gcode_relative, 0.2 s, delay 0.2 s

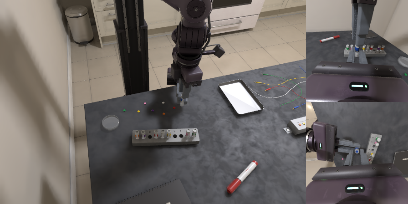R 499 61 139, 0 0 -100, 100 0 0, 20. L 495 61 95, 92 -34 -20, -34 -94 0, 11. Camera 944 -159 642, -64 17 -75, 27 96 -1

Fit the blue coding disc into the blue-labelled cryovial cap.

T1 G91 G1 X4.4 Y-0.9 Z-0.7
T2 G91 G1 X0.0 Y0.0 Z0.0 A0.0 B0.0 C0.0 S6.3
